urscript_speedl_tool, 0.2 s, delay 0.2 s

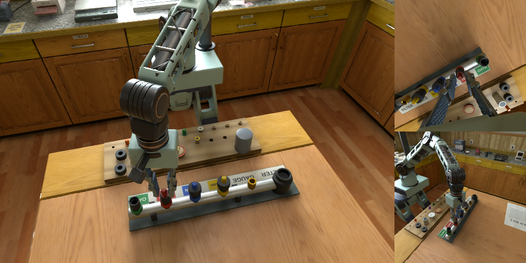R -95 573 369, 0 100 0, -100 0 3, 26. Base. Camera 694, -1 71 70, 100 2 0

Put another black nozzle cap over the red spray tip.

speedl(in_tool([-0.101, 0.094, -0.073, 0.00, 0.00, -0.98]), a=5)
rq_move(172)
set_base([0.000, 0.000, 0.00])
